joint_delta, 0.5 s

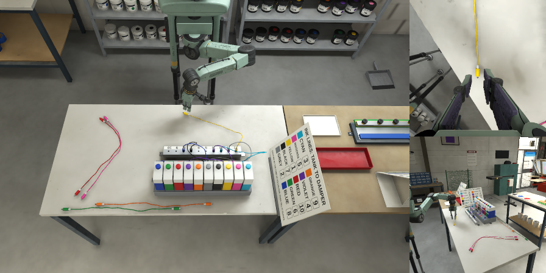R joints -61 108 73 119 -118 -92 54, 608 -40 94, -4 -7 -100, 90 -44 0, 24. Torso joints 610. Base. Camera 1596 -20 1434, -51 4 -86, 3 100 3

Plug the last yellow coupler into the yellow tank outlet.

R501460577544574557487500 B500500500
